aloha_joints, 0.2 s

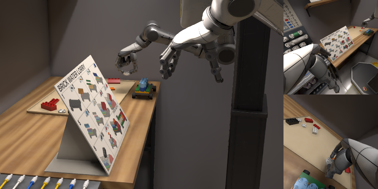R joints -15 23 -8 127 15 -68 10, 451 -335 109, 3 0 -100, 99 12 3, 14, tips 16 29 122, 18 69 124, 7 49 68, -11 46 61. L joints -56 20 83 136 117 -103 -27, 30 500 345, -7 -33 -94, -98 19 0, 104, tips 9 10 133, 25 -112 135, 6 -113 135, -11 -113 131. Torso joints 873. Base. Camera -87 1430 578, 24 -92 -30, -97 -26 2
[-0.985, 0.343, 1.453, 2.366, 2.046, -1.806, -0.469, 1.00, 0.009, 0.010, 0.133, 0.025, -0.112, 0.135, 0.006, -0.113, 0.135, -0.011, -0.113, 0.131, -0.259, 0.408, -0.135, 2.215, 0.269, -1.195, 0.168, 0.13, 0.016, 0.029, 0.122, 0.018, 0.069, 0.124, 0.007, 0.049, 0.068, -0.011, 0.046, 0.061, 0.873, 0.000, 0.000, 0.000]

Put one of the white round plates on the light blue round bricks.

[-0.985, 0.344, 1.454, 2.366, 2.047, -1.805, -0.469, 1.00, 0.009, 0.010, 0.133, 0.025, -0.112, 0.135, 0.006, -0.113, 0.135, -0.011, -0.113, 0.131, -0.409, 0.360, -0.147, 2.337, 0.237, -1.184, 0.178, 0.00, 0.016, 0.037, 0.120, 0.019, 0.061, 0.120, 0.007, 0.049, 0.068, -0.011, 0.046, 0.061, 0.873, 0.000, 0.000, 0.000]
